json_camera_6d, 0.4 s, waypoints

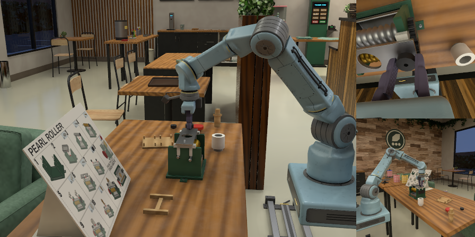R 43 17 1401, 2 96 26, 12 -26 96, 29. Base. Camera 547, 0 -96 -27
{"arm": {"position": [0.043, 0.017, 1.401], "rotation": [-0.992, -0.014, 0.126, 0.125, -0.262, 0.957], "gripper": 0.029}, "base": [0.000, 0.000, 0.000]}

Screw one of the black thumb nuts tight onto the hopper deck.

{"arm": {"position": [0.056, 0.020, 1.398], "rotation": [-0.522, -0.210, 0.827, 0.853, -0.157, 0.498], "gripper": 0.000}, "base": [0.000, 0.000, 0.000]}
